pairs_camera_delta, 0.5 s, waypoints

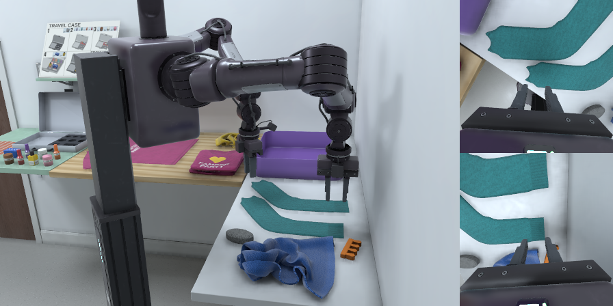R 307 126 1216, 4 94 33, 97 4 -24, 35. L 69 63 1424, 4 94 33, 34 30 -89, 35. Base. Camera 645, -4 -94 -33

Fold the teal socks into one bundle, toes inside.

R: position x=+3 y=+93 z=+27 rotation rx=+0.1 ry=+0.1 rz=+0.0 | L: position x=+3 y=+92 z=+29 rotation rx=-0.3 ry=+0.6 rz=-0.2 | base forward=+0 left=+0 turn_left=+0.0
